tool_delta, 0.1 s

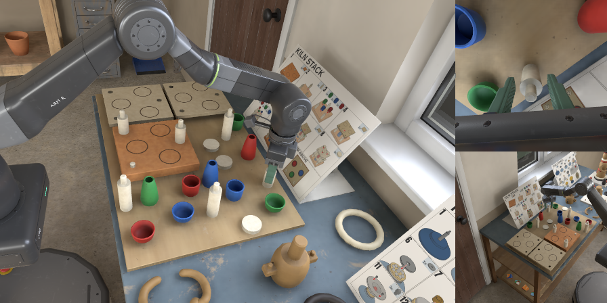R 205 663 680, 0 100 0, 26 0 97, 46. Base. Camera 724, 8 66 75, 99 -13 0

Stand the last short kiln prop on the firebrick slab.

R500500505500500500500 B500500500
